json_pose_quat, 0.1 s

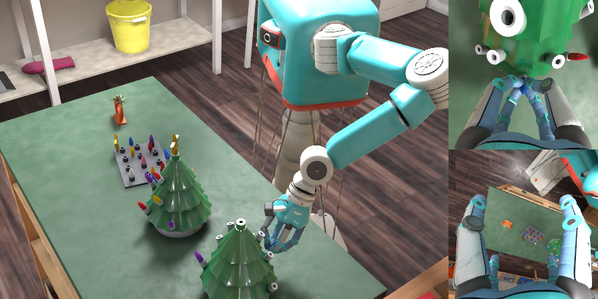R 340 -120 489, 0 0 -100, 1 100 0, 126, tips 0 -73 123, 72 0 123, 0 72 123, -72 0 123. L 271 621 79, 42 19 -89, 88 -33 35, 7, tips 0 9 123, 10 0 123, 0 -11 123, -10 0 123. Base. Camera 534 1375 970, -15 -77 -62, -98 18 1
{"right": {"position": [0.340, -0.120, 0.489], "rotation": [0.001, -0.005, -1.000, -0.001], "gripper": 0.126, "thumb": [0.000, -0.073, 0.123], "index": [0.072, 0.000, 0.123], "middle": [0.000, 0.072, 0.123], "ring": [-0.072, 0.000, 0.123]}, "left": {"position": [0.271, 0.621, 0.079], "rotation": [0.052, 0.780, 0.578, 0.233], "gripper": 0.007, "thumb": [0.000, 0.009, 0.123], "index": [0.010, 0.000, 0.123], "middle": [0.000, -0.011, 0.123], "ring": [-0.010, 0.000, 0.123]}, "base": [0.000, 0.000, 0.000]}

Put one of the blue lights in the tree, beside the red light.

{"left": {"position": [0.272, 0.622, 0.077], "gripper": 0.000, "thumb": [0.000, 0.007, 0.122], "index": [0.005, 0.000, 0.121], "middle": [-0.001, -0.005, 0.121], "ring": [-0.005, 0.000, 0.121]}}
